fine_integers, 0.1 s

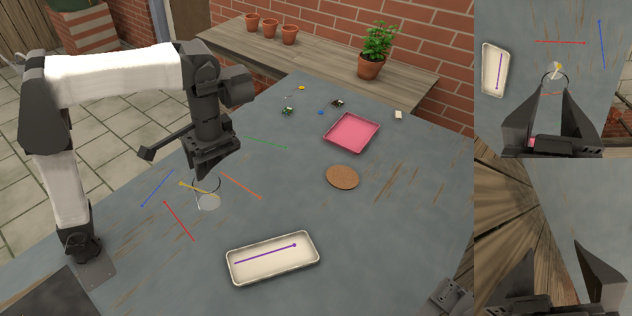R 398 -296 940, -1 1 -100, 1 100 1, 75. L 336 215 975, 1 -2 -100, 17 99 -2, 40. Camera 155 -178 1452, 42 55 -72, 78 -63 -3
39805,-29571,94014,-209,-31272,-98,7500,33613,21536,97482,2679,31176,-359,3969

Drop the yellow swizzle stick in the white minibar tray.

39806,-29568,94014,-208,-31272,-98,7500,33030,21730,96450,2699,31480,-240,3952
